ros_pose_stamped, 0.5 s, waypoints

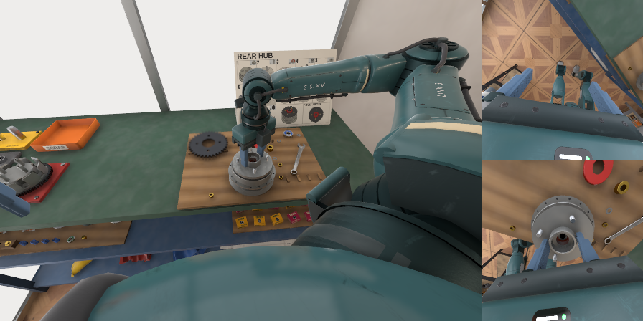R 363 -302 108, 0 0 -100, 3 -100 0, 52. L 378 177 261, 0 0 -100, 0 -100 0, 110. Base. Head -38 47. Camera 93 -49 484, 54 -42 -73, -61 -79 0
right_pose: {position: {x: 0.3626, y: -0.3023, z: 0.1077}, orientation: {x: -1.000, y: -0.015, z: 0.001, w: 0.000}}
right_gripper: {position: 0.0517}
left_pose: {position: {x: 0.3775, y: 0.1767, z: 0.2609}, orientation: {x: 1.000, y: 0.001, z: 0.000, w: 0.000}}
left_gripper: {position: 0.1100}
base: {forward: 0.0000, left: 0.0000, turn_left: 0.000}
head: {pan: -0.662, tilt: 0.814}

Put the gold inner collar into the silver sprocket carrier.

right_pose: {position: {x: 0.3637, y: -0.3057, z: 0.1207}, orientation: {x: -1.000, y: -0.011, z: 0.002, w: 0.000}}
right_gripper: {position: 0.0600}
left_pose: {position: {x: 0.3774, y: 0.1768, z: 0.2609}, orientation: {x: 1.000, y: 0.001, z: 0.000, w: 0.000}}
base: {forward: -0.0002, left: 0.0000, turn_left: 0.000}
head: {pan: -0.659, tilt: 0.813}
